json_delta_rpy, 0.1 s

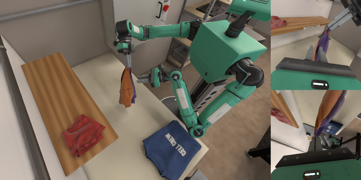R 657 -50 1255, 6 70 -71, -75 -44 -50, 3. L 611 18 1192, 86 -39 -34, -41 -91 0, 20. Base. Camera 818 473 1776, -22 -54 -81, -95 31 5

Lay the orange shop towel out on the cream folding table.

{"right": {"grip": 0.00}, "left": {"position": {"x": 5.4, "y": -3.1, "z": -2.4}, "rotation": {"roll": 0.0, "pitch": 0.0, "yaw": -1.0}}}
